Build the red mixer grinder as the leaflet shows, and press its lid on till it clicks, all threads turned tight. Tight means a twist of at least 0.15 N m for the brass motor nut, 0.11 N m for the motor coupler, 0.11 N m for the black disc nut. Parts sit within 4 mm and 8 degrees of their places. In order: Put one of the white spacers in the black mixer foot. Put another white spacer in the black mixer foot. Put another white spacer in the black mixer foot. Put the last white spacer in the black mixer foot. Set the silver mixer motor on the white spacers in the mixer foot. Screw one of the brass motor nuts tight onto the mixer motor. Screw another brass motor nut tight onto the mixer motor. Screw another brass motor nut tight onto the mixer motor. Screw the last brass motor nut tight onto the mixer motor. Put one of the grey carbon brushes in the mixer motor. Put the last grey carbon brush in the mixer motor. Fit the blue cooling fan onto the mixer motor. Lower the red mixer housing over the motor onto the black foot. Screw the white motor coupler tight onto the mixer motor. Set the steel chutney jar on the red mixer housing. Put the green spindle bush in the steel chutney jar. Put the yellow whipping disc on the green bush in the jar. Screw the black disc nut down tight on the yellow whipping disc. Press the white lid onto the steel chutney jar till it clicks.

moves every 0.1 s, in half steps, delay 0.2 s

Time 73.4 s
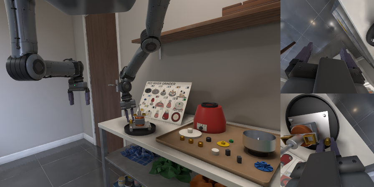C508 R483576499512599495401512499022e515461461 L409544489500600500598500480094e399489400

R500502500515612492500
R500502500515612494500
R500502500515612494500
R500502500515614494500
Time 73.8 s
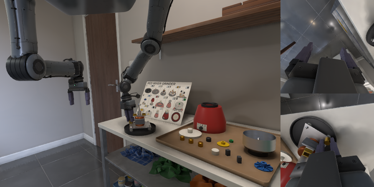C508 R483576499513599495436513576022e517465458 L409544489500600500598500480094e399489400

R500502500515614494500
R500502500515612496500
R500502500515612496500
R500502500515612494500
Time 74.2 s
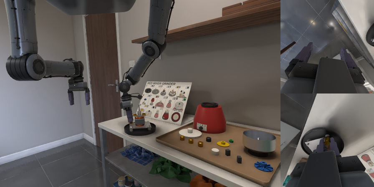C508 R483576499513599494517503598022e519469453 L409544489500600500598500480094e399489400

R500502500517614492500
R500502500517614492500
R500502500517612494500e499524464
R500504500515612494500
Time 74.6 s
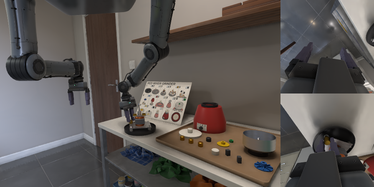C508 R483576499513599494586492551022e520475445 L409544489500600500598500480094e399489400

R500504500515612492500
R500504500515614492500
R500504500515612494500
R500504500515612494500
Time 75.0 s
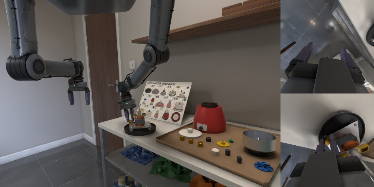C508 R483576499513599495594486467022e519480437 L409544489500600500598500480094e399489400

R500504500515612494500
R500504500515614494500
R500504500515612494500
R500502500515612494500e475500493
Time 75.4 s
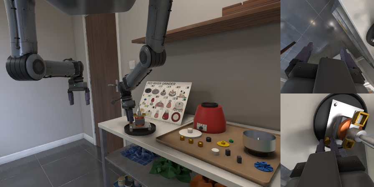C508 R483576499513599494535490407022e515483430 L409544489500600500598500480094e399489400

R500502500515606494510
R502502500511564495507e492500499
R500502500504522497500
hold
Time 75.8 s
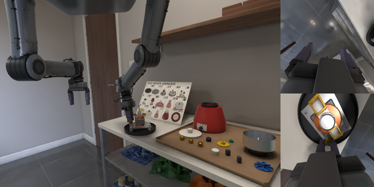C508 R483576500512599494458500409022e509483429 L409544490500600500598500480094e399490400

R500502498
hold
hold
hold
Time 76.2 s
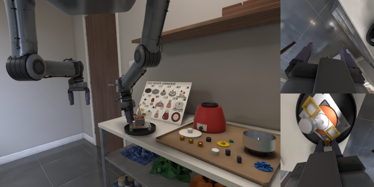C508 R483576499513599495454501411029e509482429 L409544489500600500598500480094e399490400

hold
hold
R500498502
hold
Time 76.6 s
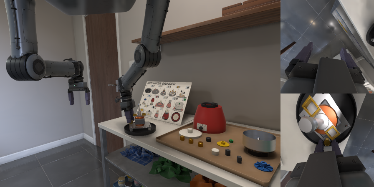C508 R483576499513599495454502411029e509483428 L409544489500600500598500480094e399489400

R500500502
hold
hold
R498490500
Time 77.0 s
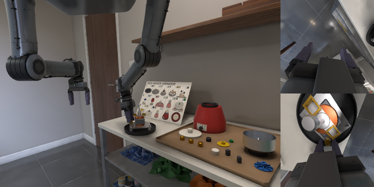C508 R483576500513599495455502411029e509482429 L409544489500600500598500480094e399489400

R496482501500498502500
R494486503498490502500
R491492505496474501500
R492496503492438503500
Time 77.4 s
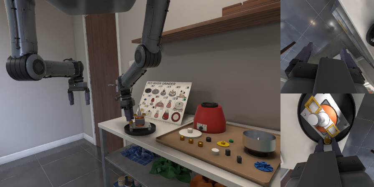C508 R482574500513599495456501410029e509483428 L409544489500600500598500480094e399489400

R498500502487406504500
R502502500487392506500
R500500500485390506500
R500500500485390506500
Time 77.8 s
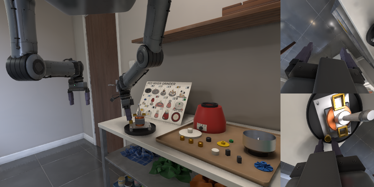C508 R481573500513599495519493402029e513483430 L409544490500600500598500480094e399489400

R500500502485390506500e523490527
R502500500485390506500
R500498500485390506500
R498500500485390506500
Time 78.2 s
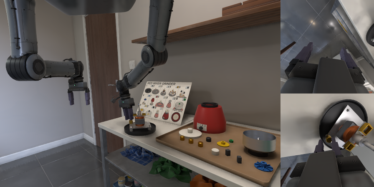C508 R481573501513599495586486451029e518481435 L409544489500600500598500480094e399490400

R500500500485392506500
R500500500483390506500
R500500500483390506500e502470549
R500500500485392506500
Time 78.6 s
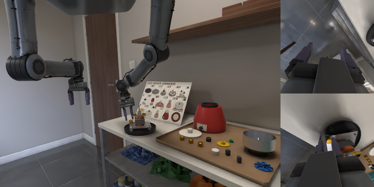C508 R481573500513599495597488523029e520478441 L409544489500600500598500480094e399490400

R502500500485392506500
R500500500485390506500
R498498502485390506500
R500498500485390506500
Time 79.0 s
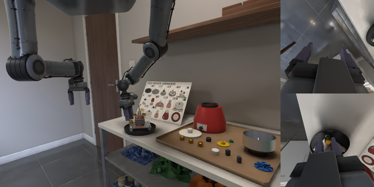C508 R481573500513599495547498588029e520472450 L409544489500600500598500480094e399490400

R500500500485390506500
R500500500485390506500
R498500500485390506500
R498500500485390506500
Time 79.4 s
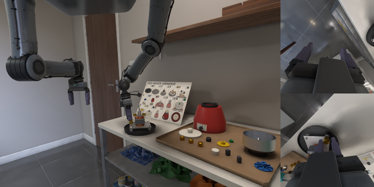C508 R481573500513599495465509593029e518467456 L409544489500600500598500480094e399490400

R500500500485390506500
R500498500487390506500
R502500500487390506500
R506500499485390504500
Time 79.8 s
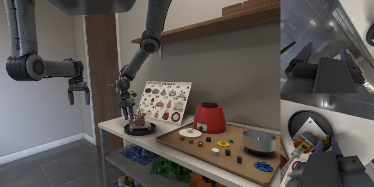C508 R481573500513599495404514524029e515462461 L409544490500600500598500480094e399490400

R508500497487396504500
R504500497491436505500
R504500499496478501500
hold
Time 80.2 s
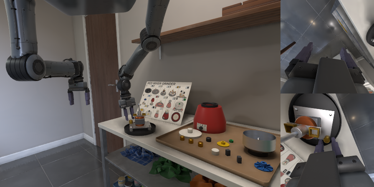C508 R482573500513599495410510458029e515459463 L409544490500600500598500480094e399490400

hold
R502512498
R502522496500500500488
hold
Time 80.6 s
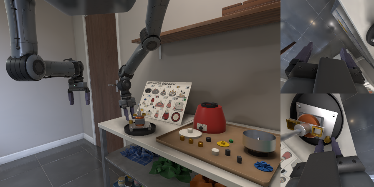C508 R482573500513599495411509455029e515459463 L409544489500600500598500480094e399490400

R500504500
hold
hold
hold
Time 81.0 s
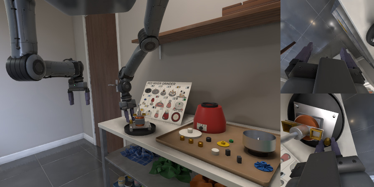C508 R483576500513599494411509455023e513460462 L409544490500600500598500480094e399490400

R498500500502508500500
R498500500506548497494
R498500500513592496500
R498500500515610494500
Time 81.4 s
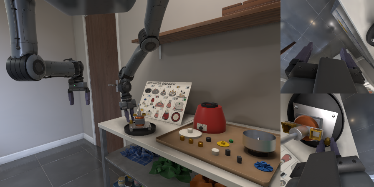C508 R483576500513599495408510461022e513460462 L409544489500600500598500480094e399490400

R498500500515612494500
R498500500515612494500
R498500500515614494500
R498500500513614494500
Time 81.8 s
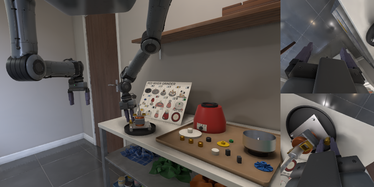C508 R483576500513599495410514541022e516463459 L409544489500600500598500480094e399490400

R498502500513614494500
R498502500515612494500
R498502500517612496500
R498502500517612496500
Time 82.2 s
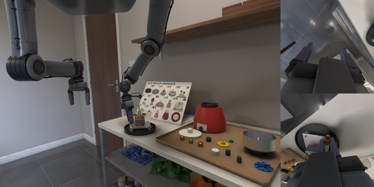C508 R483576499514599494475509596022e517467456 L409544489500600500598500480094e399490400

R498502500515614494500
R498502502515614494500
R498502502515612494500
R498500502517612494500
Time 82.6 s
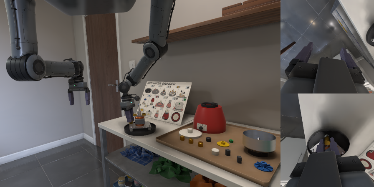C508 R483576499513599494565496576022e520474448 L409544489500600500598500480094e399490400

R498500502517612494500e501524462
R498500502517612494500
R498500502515614494500
R498500502515614494500
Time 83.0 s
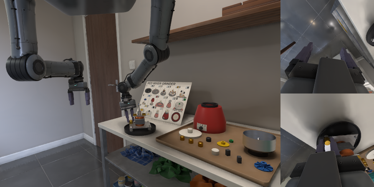C508 R483576499513599494599488510022e520478441 L409544489500600500598500480094e399490400

R498500502515612494500
R498500502515612494500
R500500502515612494500
R500500502517612494500
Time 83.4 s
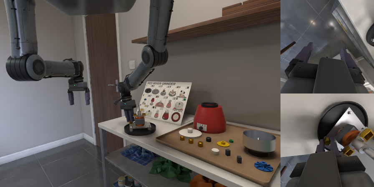C508 R483576499513599494563487423022e516482432 L409544489500600500598500480094e399490400

R500500502517612494500
R498500502517612494500
R500500500515606494510e480496497
R500500500508566497507
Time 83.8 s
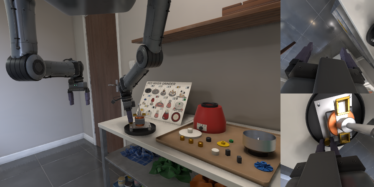C508 R483576499513599494493495400022e511483429 L409544489500600500598500480094e399490400

R500500500504522499500
hold
hold
hold
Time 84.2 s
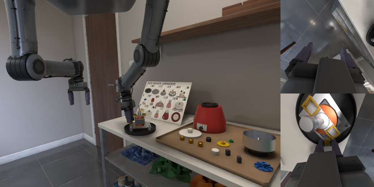C508 R483576499513599495454501411032e508482429 L409544489500600500598500480094e399489400

hold
hold
R498490502
R496482501500498500500
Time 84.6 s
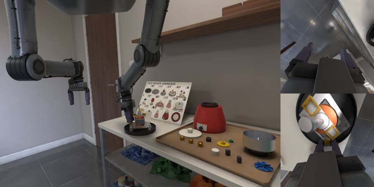C508 R483576499513599495454502411029e508482429 L409544489500600500598500480094e399489400

R492484503498488502500
R489492505496474501500
R491496505492440503500
R498500502487406504500
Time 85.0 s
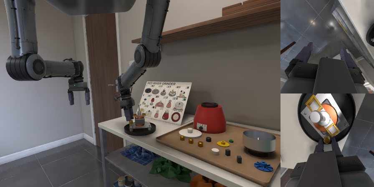C508 R481573500513599495463500407029e509482429 L409544489500600500598500480094e399489400

R502500500485392506500
R500500500485390506500e530498516
R500500500485390506500
R502500500485390506500
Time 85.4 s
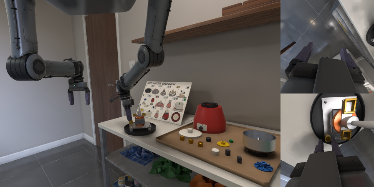C508 R481573500513599495529491405029e513482430 L409544489500600500598500480094e399489400

R500500500485390508500
R498500500485390508500
R500500500485390506500
R500500500485390506500e508476545
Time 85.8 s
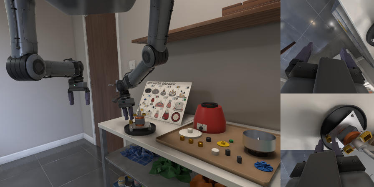C508 R481573500513599495591486460029e518481435 L409544489500600500598500480094e399490400

R500500500485390506500
R502500500485390506500
R500500500485390506500
R500500500485392504500
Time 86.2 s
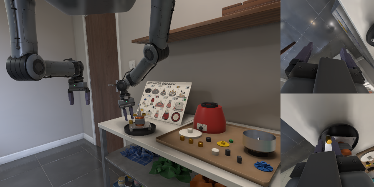C508 R481573500513599495590490543029e520476443 L409544490500600500598500480094e399490400

R500500500485390504500
R500500500485390506500
R500498500485390506500
R500498500485390506500
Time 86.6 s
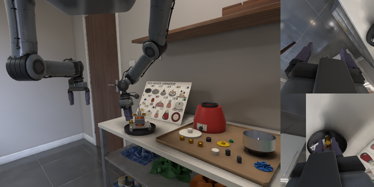C508 R481573500513599495527501596029e519471451 L409544489500600500598500480094e399490400

R498500500485390504500
R500500500485390504500
R498500502485390506500
R500500500485390506500
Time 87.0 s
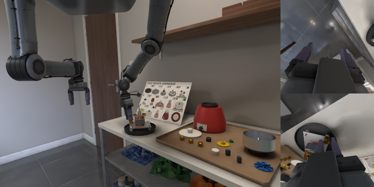C508 R481573500513599495446511584029e517466457 L409544489500600500598500480094e399490400

R500500500485390506500
R500500500485390506500
R504498499485388506500
R508498497487396504500
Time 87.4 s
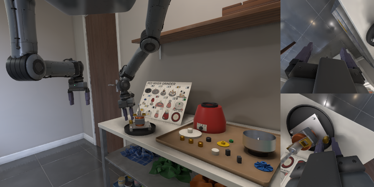C508 R481573500513599495402513514029e515462461 L409544489500600500598500480094e399490400

R508500497492436503500
R502500498
hold
hold
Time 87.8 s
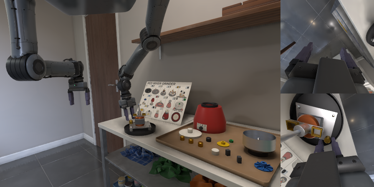C508 R482573500513599495411509455029e515459463 L409544489500600500598500480094e399490400

hold
R500500500500500500500
R500508500
R502518498
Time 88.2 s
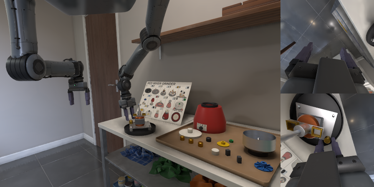C508 R482573500513599495411509455029e515459463 L409544489500600500598500480094e399490400

R502518498500500500488
hold
R502502502
hold
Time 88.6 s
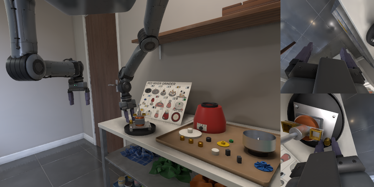C508 R483576499513599495411509455029e512460462 L409544489500600500598500480094e399490400

hold
hold
R500500500504524499500
R500500500509570495494
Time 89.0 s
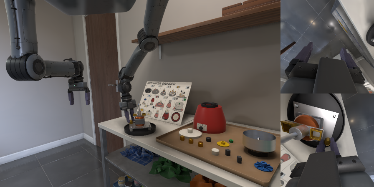C508 R483576500513599495411509455022e512460462 L409544489500600500598500480094e399490400

R500500500513600494500
R500500500515608494500
R500500500515608494500
R500500500513608494500
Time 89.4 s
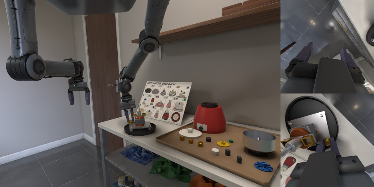C508 R483576500513599495403513519022e515462460 L409544489500600500598500480094e399490400

R500500500513610494500
R500500500515610494500
R498502500514600502500
R498506500514582518500
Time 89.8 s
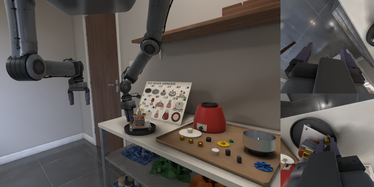C508 R483576500513599495441512580022e516465458 L409544489500600500598500480094e399490400

R500508500513578522500
R502510500509586511500
R500510500502598502500
R496510499500608500500
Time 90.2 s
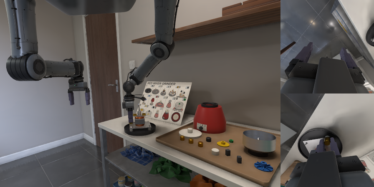C508 R483576500500600500502500600022e528472450 L410544489500600500598500480094e399489400

R496510501502612500500
R498508502502614500500
R500506500500590500504
R500504498500544500500
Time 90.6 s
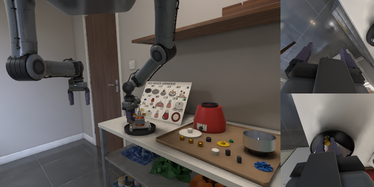C508 R483577500500600500573500568023e528477442 L409544489500600500598500480094e399490400

R500504500
R500504500
R500504500500500500504
hold
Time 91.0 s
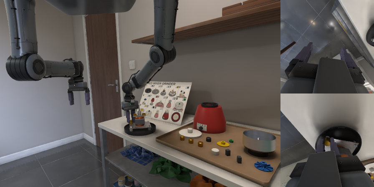C508 R483577500500600500590500543022e526480438 L409544489500600500598500480094e399490400

hold
R500504500500498500510
R500504500500498500509
hold
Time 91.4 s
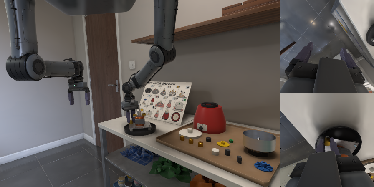C508 R483577500500600500590500543022e526480438 L409544489500600500598500480094e399490400

hold
hold
hold
hold
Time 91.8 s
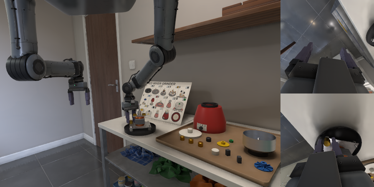C508 R483578500500600500590500543031e526480438 L409544489500600500598500480094e399490400

hold
hold
R498466500
R498434500e518508482
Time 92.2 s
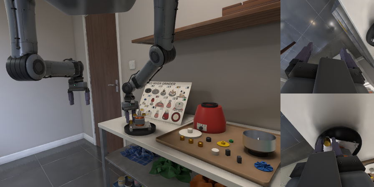C508 R483578500500600500590500543031e526480438 L409544489500600500598500480094e399490400

R502420500e510508481
R502424500e495510477
R500452500e483514472
Re480516467
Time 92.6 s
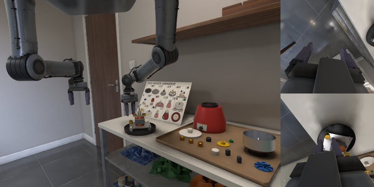C508 R482564500500600500590500543031e528481435 L409544490500600500598500480094e399490400

R500500498e482514465
Re484512468
Re486510470
Re487508472
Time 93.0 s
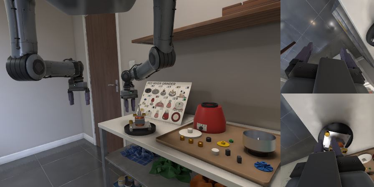C508 R482560500500600500590500543031e524484428 L409544489500600500598500480094e399490400

R500500500e487506474
Re489506476
R502494498502498500510
R513464490502490500500
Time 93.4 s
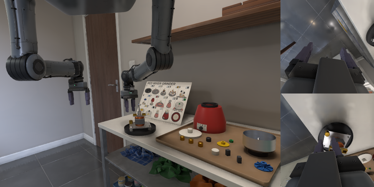C508 R483560500500600499590500543031e521486422 L409544489500600500598500480094e399489400

R529434480500478500500
R543424465500466500500
R554432457500458500500
R565460450498452498500e490508434
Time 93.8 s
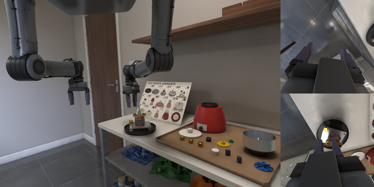C508 R487550496499600500584500554033e520488416 L409544490500600500598500480094e399490400

R571486447498446498500e498504435
R572502445500444500500
R571514447500446500500
R571530447500446498500
